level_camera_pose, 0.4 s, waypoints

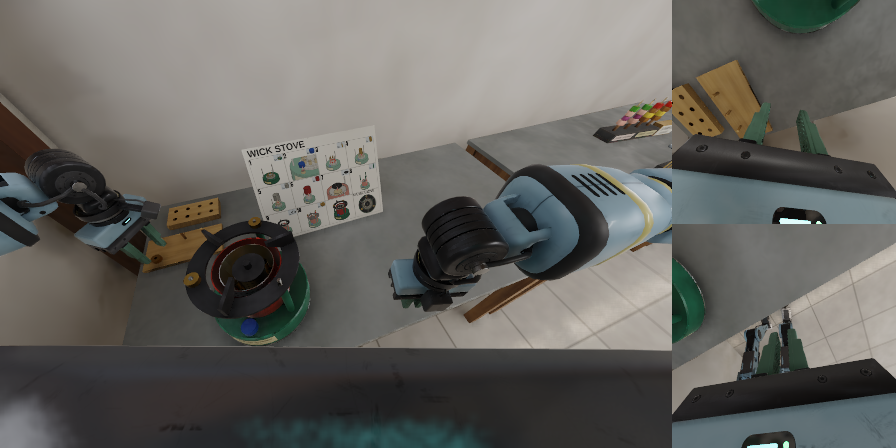R 143 417 159, -1 100 2, 100 1 5, 12. L -420 430 281, 0 100 0, -24 0 -97, 38. Base. Camera 620, 0 77 64, 100 0 0
R536604290499600502600501505012 L395608320500600500476500403038 B500500500

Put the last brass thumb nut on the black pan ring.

L378622330500600500531500405038
